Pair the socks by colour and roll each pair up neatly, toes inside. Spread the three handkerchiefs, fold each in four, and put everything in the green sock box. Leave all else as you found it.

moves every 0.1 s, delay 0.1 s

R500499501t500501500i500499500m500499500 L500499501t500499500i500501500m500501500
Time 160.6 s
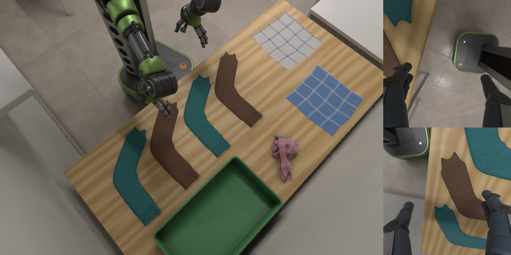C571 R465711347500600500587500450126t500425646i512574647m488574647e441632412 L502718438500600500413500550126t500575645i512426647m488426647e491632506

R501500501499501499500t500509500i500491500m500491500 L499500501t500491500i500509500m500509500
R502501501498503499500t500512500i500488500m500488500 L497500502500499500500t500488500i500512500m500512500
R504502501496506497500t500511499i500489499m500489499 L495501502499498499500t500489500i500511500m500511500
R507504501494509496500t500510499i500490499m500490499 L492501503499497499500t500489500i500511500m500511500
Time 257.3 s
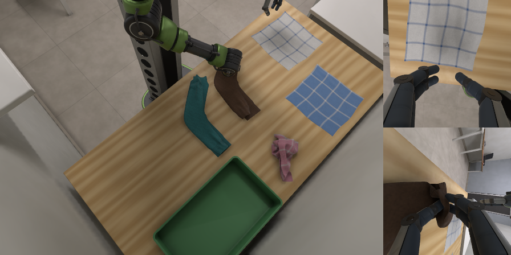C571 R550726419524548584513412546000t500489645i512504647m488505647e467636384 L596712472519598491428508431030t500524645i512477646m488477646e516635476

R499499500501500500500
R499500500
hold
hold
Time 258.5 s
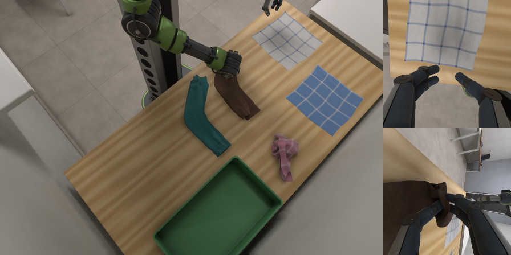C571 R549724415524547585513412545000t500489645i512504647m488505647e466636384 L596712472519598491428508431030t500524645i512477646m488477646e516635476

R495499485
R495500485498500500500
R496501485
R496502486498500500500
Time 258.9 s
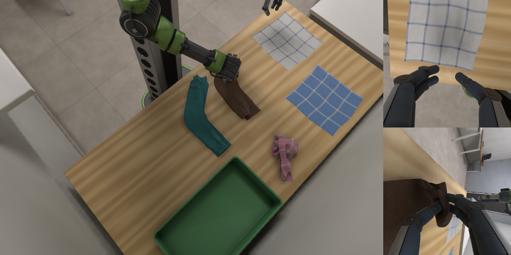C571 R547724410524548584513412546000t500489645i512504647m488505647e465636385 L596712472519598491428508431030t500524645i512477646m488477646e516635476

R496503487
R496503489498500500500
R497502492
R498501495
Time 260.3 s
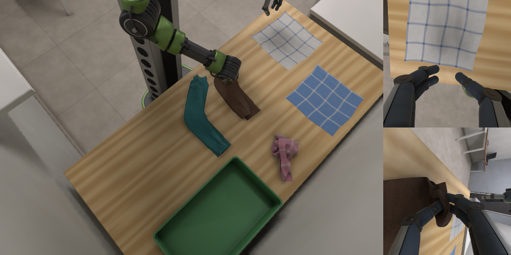C571 R547725409523553582515415551000t500488645i512504647m488505647e465636385 L596712472519598491428508431030t500524645i512477646m488477646e516635476

R503501516497500501500
R503501515496500501500
R504501515495500501500
R504503516494500501500
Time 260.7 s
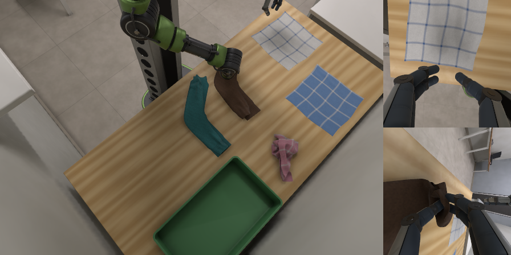C571 R548726414522557579516418554000t500488645i512504647m488505647e465636384 L596712472519598491428508431030t500524645i512477646m488477646e516635476

R504505516494500501500
R503508515494500502500
R503509514494500502500
R503510513493500502500
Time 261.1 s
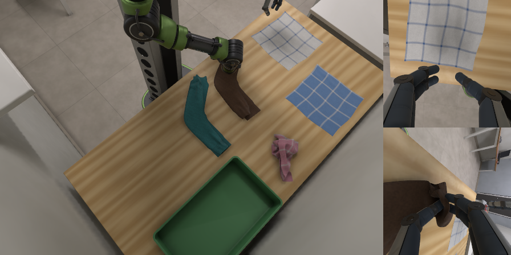C571 R550728419521562576517421559000t500488645i512504647m488505647e467636383 L596712472519598491428508431030t500524645i512477646m488477646e516635476

R502511511493500502500
R502511509494500502500
R500512507494500502500
R500510505495500501500
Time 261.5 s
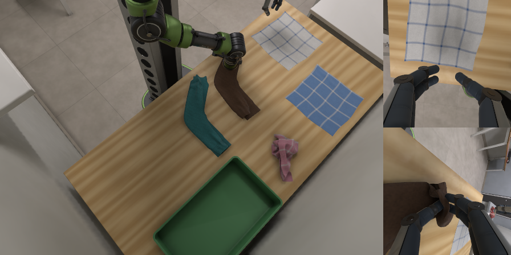C571 R551732423519569570519427566000t500488645i512504647m488505647e471636383 L596712472519598491428508431030t500524645i512477646m488477646e516635476

R500509504496500501500
hold
hold
hold
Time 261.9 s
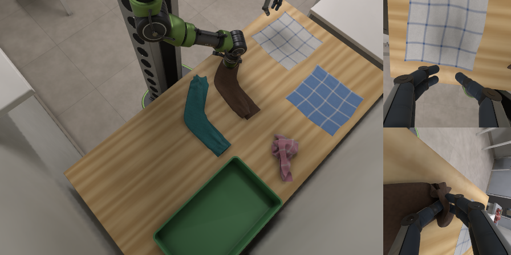C571 R551735424519572567520430569000t500488645i512504647m488505647e473636383 L596712472519598491428508431030t500524645i512477646m488477646e516635476

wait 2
R499499499497500500500t500522489i500483490m500484491
R499498498494500501500t500509495i500497496m500497496
R499496497489499502500t500494500i500512499m500512500
R499495496486499503500t500488501i500517500m500516500
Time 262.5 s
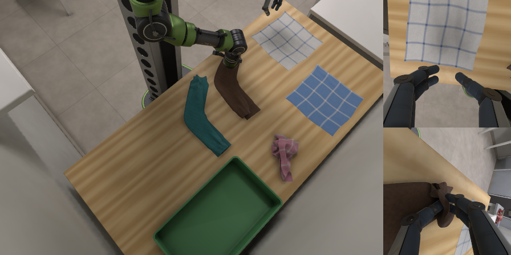C571 R551735424518575564521434572000t500489644i512506646m488506646e474636383 L596712472519598491428508431030t500524645i512477646m488477646e516635476

R499495496483500504500t500486502i500517501m500517501
R498496495481500505500t500492502i500510501m500509501
R498497495481500505500t500497500i500503500
R498497495480500505500
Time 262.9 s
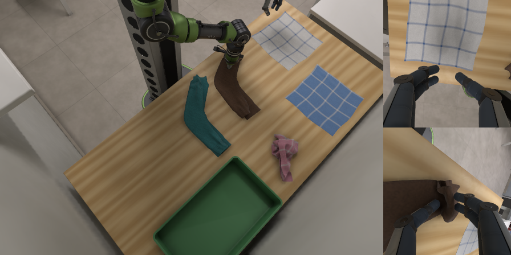C571 R551734422513587548523450584029t500476646i512523647m488522647e476636384 L596712472519598491428508431030t500524645i512477646m488477646e516635476

R498497495481500505500t500501500
R498498495480500505500
R497499495480500506500
R498499495480500506500
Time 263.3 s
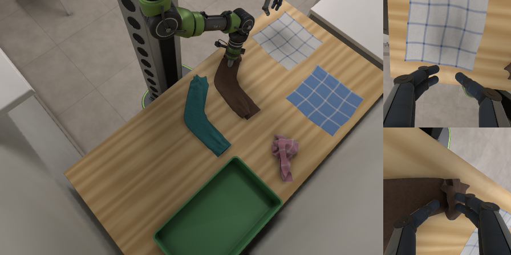C571 R550733420509595530525469592028t500477646i512522647m488523647e480636386 L596712472519598491428508431030t500524645i512477646m488477646e516635476

R498499495481500505500
R498500494481500505500
R498500494481500505500
R498500494480500505500
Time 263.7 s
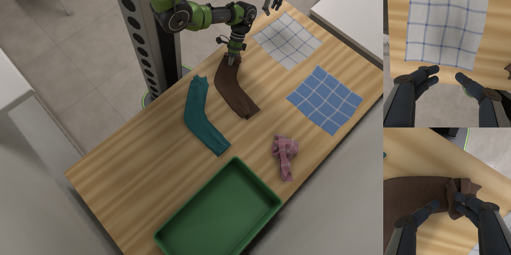C571 R550733417502600507527493596028t500477646i512522647m488523647e488635391 L596712472519598491428508431030t500524645i512477646m488477646e516635476

R497501494481500505500
R497503495483500505500
R498504495486500504500
R498503496489500503500
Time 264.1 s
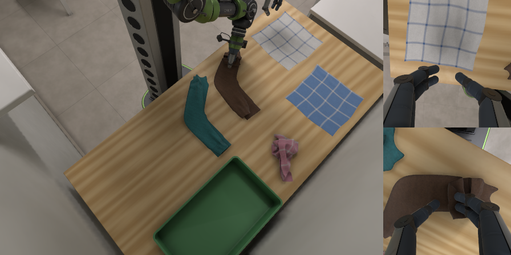C571 R549734415495598483526518595028t500477646i512522647m488523647e501631402 L596712472519598491428508431030t500524645i512477646m488477646e516635476

R498501497493500502500
hold
hold
hold
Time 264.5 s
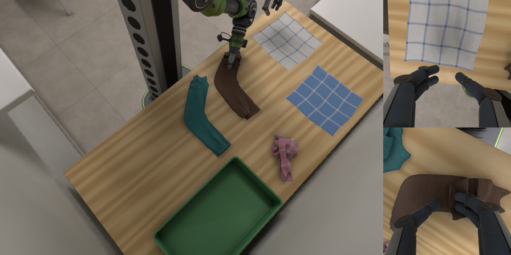C571 R549735414493596475526526593028t500477646i512522647m488523647e505629405 L597712473519598491428507431030t500524645i512477646m488477646e516635476

hold
R499496500501500499500
R499491500502500499500
R499486500504501499500
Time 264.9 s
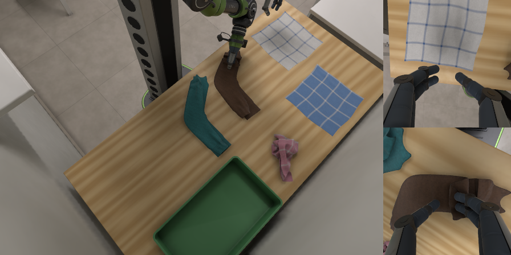C571 R549734414493597475526526593028t500477646i512522647m488523647e503630404 L597712472519598491428507431030t500524645i512477646m488477646e516635476

R498483500505501499500
R499484504507500498500
R501487510508500498500
R504491517508500497500
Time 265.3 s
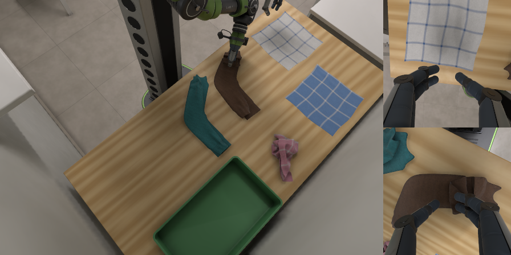C571 R549729415495598481527519594028t500477646i512522647m488523647e496633398 L596712472519598491428507431030t500524645i512477646m488477646e516635476

R506493523508500498500
R506495526506500498500
R506497526505500499500
R505499523
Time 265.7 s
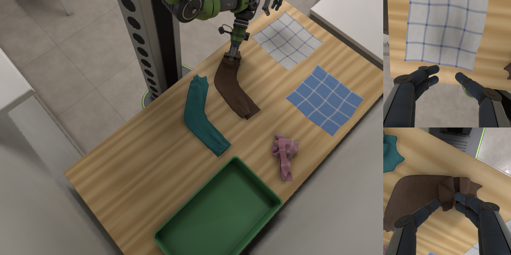C571 R551727421497599489527511596028t500477646i512522647m488523647e496633399 L596712472519598491428508431030t500524645i512477646m488477646e516635476

R504501520
R504501517
R502502513
R501501508
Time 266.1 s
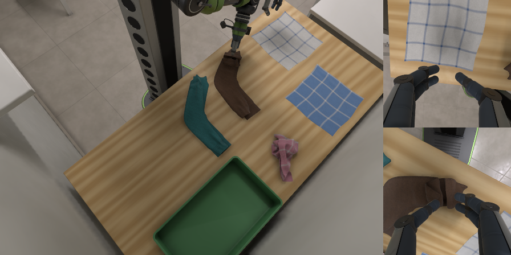C571 R553727429497600491527509596028t500477646i512522647m488523647e500631403 L597712472519598491428508431030t500524645i512477646m488477646e516635476

hold
hold
hold
R499500498t500496500i500504500m500503500
R499500496499500500500t500487500i500512500m500512500
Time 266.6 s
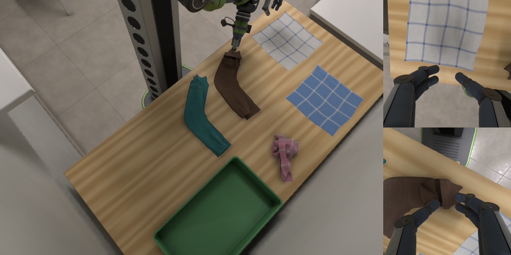C571 R553727431497600492527509596028t500477646i512522647m488523647e502630405 L596712472519598491428507431030t500524645i512477646m488477646e516635476

R499501495498500500500t500480500i500520500m500520500
R499501494497500500500t500482500i500518500m500518500
R499502493496500501500
R499503493496500501500
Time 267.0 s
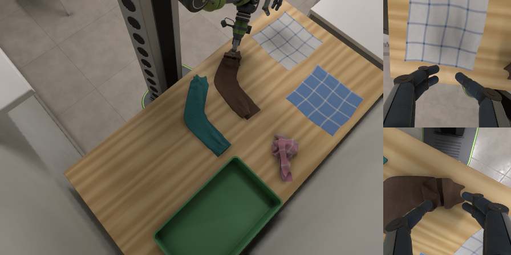C571 R553728429497599490527511596062t500459646i512539647m488539647e502629405 L596712472519598491428507431030t500524645i512477646m488477646e516635476

R499504494496500501500
R499505495496500501500
R499505497
R499506498
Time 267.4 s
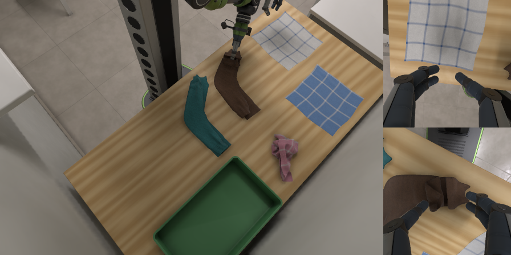C571 R553729427496599484527516595072t500455646i512544647m488544647e506627408 L597712472519598491428508431030t500524645i512477646m488477646e516635476

R499507499
R499509499
R499510499
R499510500
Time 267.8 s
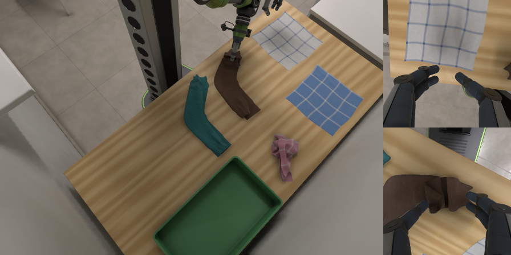C571 R553732427495599484527517595072t500455646i512544647m488544647e508626410 L597712473519598491428507431030t500524645i512477646m488477646e516635476

R498509500
R499506500
hold
R499501499
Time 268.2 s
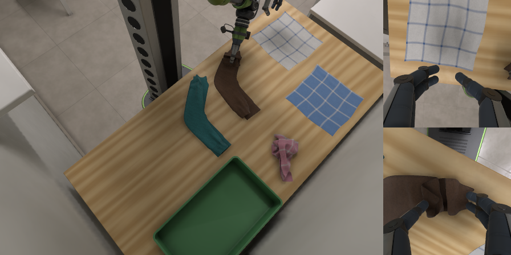C571 R553735427495599484527517595072t500455646i512544647m488544647e513623414 L597712473519598491428507431030t500524645i512477646m488477646e516635476

hold
hold
hold
hold
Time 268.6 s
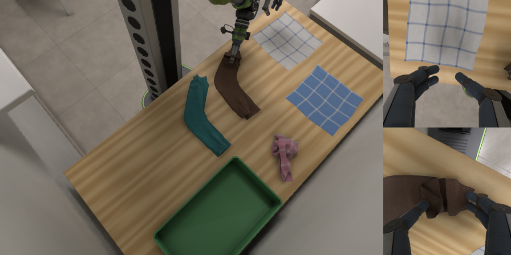C571 R553735427495599484527517595072t500455646i512544647m488544647e512623414 L596712472519598491428508431030t500524645i512477646m488477646e516635476

R499502500
R499504500
R498505499499500500500
R498504498
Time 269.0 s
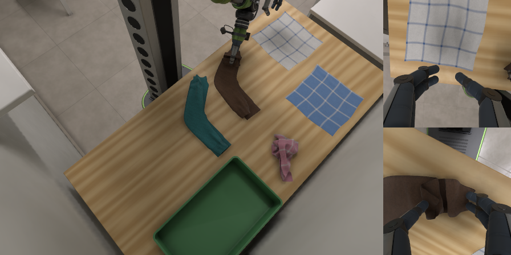C571 R553737426495599484527517595072t500455646i512544647m488544647e516620416 L597712472519598491428508431030t500524645i512477646m488477646e516635476

R498502494
R497501491
R495500488
R494500486
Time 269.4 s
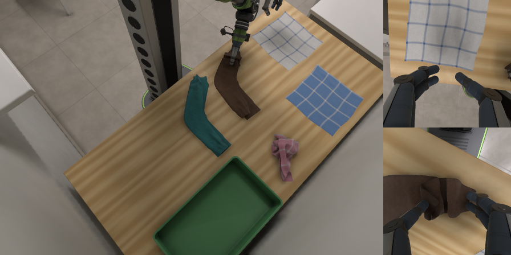C571 R553737425495598483527517595072t500455646i512544647m488544647e516620416 L597713473519598491428507431030t500524645i512477646m488477646e516635476

R494499487m500499500
R495498488
R495497489
R496496491
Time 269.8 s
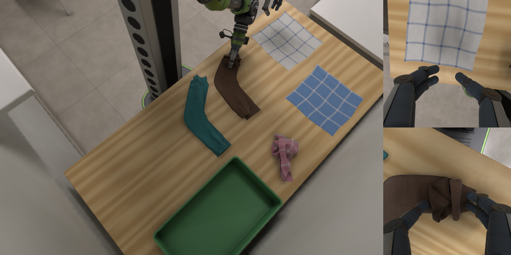C571 R552737421495598483527517595072t500455646i512544647m488544647e508626408 L597712472519598491428508431030t500524645i512477646m488477646e516635476

R496495492
R496494492
R497494494
R497494495
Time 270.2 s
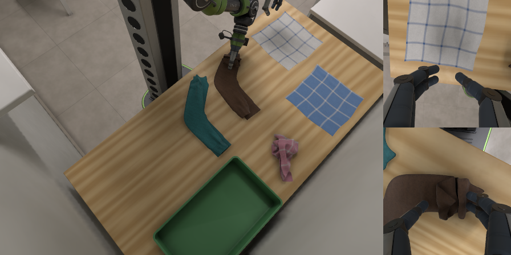C571 R551735418495598483527518595072t500455646i512544647m488544647e504629405 L597712472519598491428507431030t500524645i512477646m488477646e516635476

hold
hold
hold
hold
R499498501501499499500
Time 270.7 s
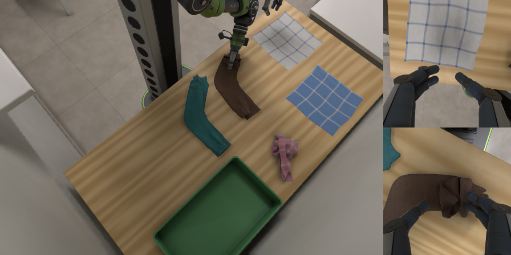C571 R550734417495598483527518595072t500455646i512544647m488544647e503630403 L597712472519598491428507431030t500524645i512477646m488477646e516635476

R499496503502499499500
R499495505503500499500
R499496506504500499500
R499499508504500499500
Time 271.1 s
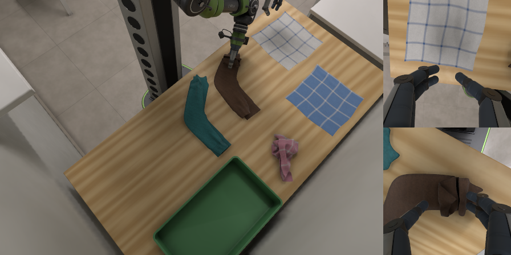C571 R551733419496599485527515595072t500455646i512544647m488544647e501631402 L596712472519598491428507431030t500524645i512477646m488477646e516635476

R500503510505500499500
R501506509505500499500
R501508506505500499500
R500510502504500498500
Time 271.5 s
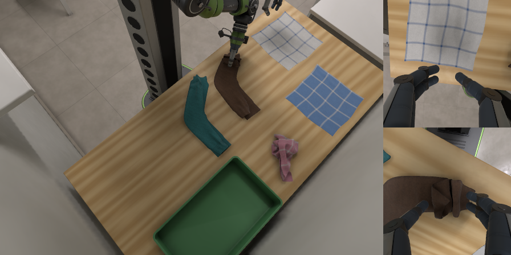C571 R551735422497600491527509596072t500455646i512544647m488544647e501631402 L596712472519598491428507431030t500524645i512477646m488477646e516635476

R499510500504500498500
R498509499
R498507499503500499500
hold
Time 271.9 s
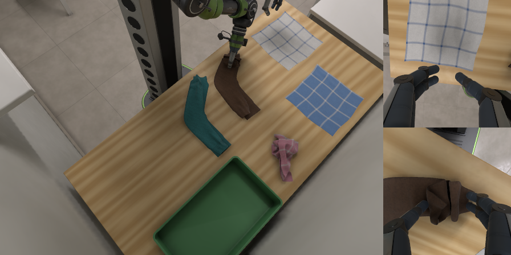C571 R551738422499600495527505596072t500455646i512544647m488544647e501631402 L596712472519598491428508431030t500524645i512477646m488477646e516635476

R499502500501500500500
hold
hold
hold
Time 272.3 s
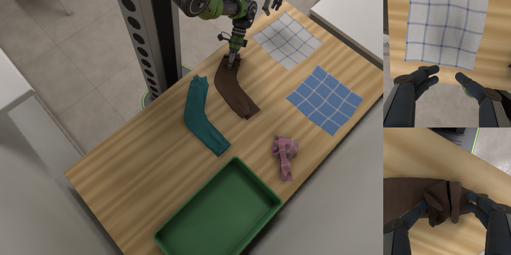C571 R551738422499600496527504596072t500455646i512544647m488544647e501631402 L596712472519598491428508431030t500524645i512477646m488477646e516635476

R498500498t500504500i500496500m500496500
R498500497t500511500i500488500m500488500
R498500495t500511500i500488500m500488500
R498499495t500503500i500498500m500499500
R498499495t500508498i500494499m500494499
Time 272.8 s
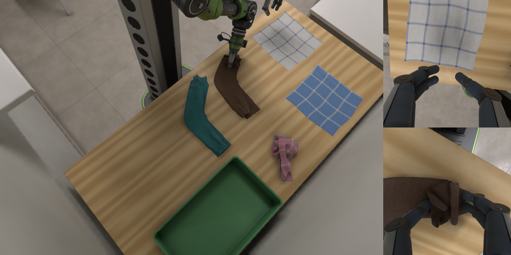C571 R551738422499600496527504596055t500463646i512536647m488535647e500631401 L596712472519598491428507431030t500524645i512477646m488477646e516635476

R498499496t500504500i500496500m500496500
R498500496t500507498i500495499m500494499
R498500496t500516496i500488498m500487498
R498500495t500504500i500497500m500497500
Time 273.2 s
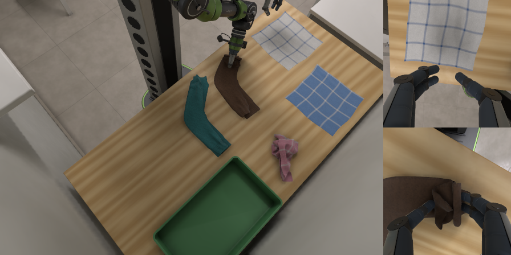C571 R551738420499600496527504596043t500470645i512530646m488530646e499632400 L596712472519598491428508431030t500524645i512477646m488477646e516635476

R498499495t500496502i500501501m500502501
R498499497
Rt500495501
Rm500502500
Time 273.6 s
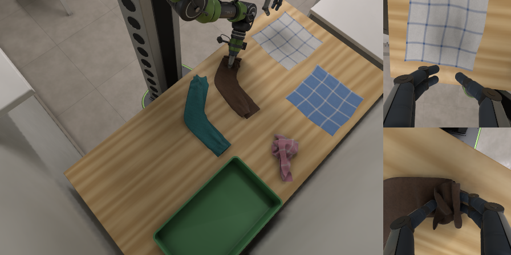C571 R550738419499600496527504596040t500471645i512529646m488528647e498632399 L596712472519598491428508431030t500524645i512477646m488477646e516635476

Ri500501500
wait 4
R498499498501500500500t500505500i500495500m500495500
R498499496503501499500
R497499495506501498500t500505500i500495500m500495500
